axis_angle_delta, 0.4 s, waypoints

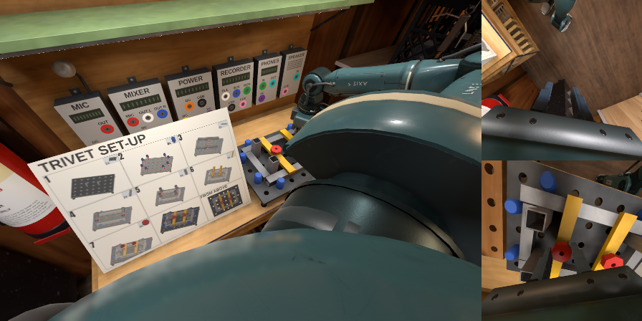R 256 -570 103, 0 0 -100, -15 99 0, 36. L 271 309 217, 1 -1 -100, -45 89 -1, 36. Base. Head -49 48. Camera 81 -59 549, 44 -50 -74, -75 -66 0

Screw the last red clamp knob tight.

right position: 0.0 0.0 0.0; gripper: 5.1
left position: 0.0 0.0 0.0
base: 0.0 0.0 0.0
